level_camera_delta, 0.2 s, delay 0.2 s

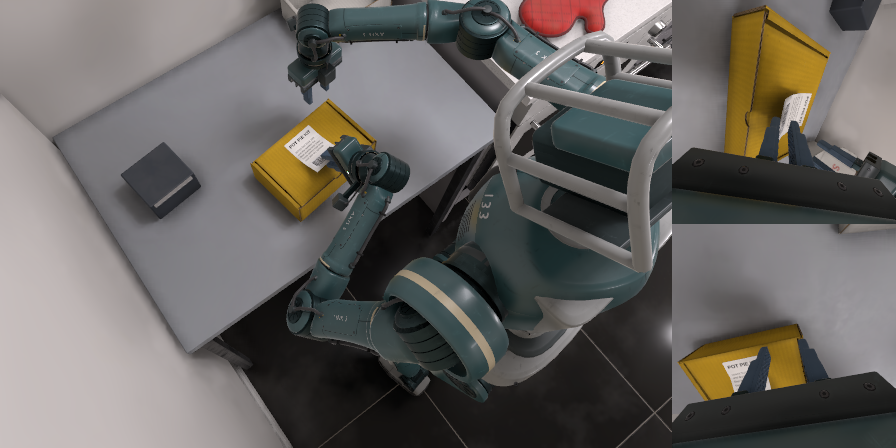R -37 989 667, 0 100 1, 71 0 70, 40. L -7 1006 509, -51 71 49, -50 -71 50, 13. Base. Camera 1121, 1 94 34, 100 -1 0

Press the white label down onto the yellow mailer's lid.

R471517423 L485466475500499500517 B500500500
